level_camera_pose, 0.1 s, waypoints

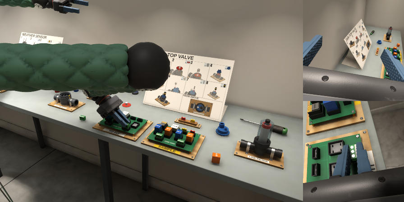R -106 522 842, 69 63 -35, -45 0 -89, 12. L -348 94 1238, 98 16 -11, -14 21 -97, 110. Base. Camera 577, 0 44 90, 100 -1 0
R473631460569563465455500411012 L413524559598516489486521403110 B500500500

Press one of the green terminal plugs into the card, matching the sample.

R474635460569564466456500410000
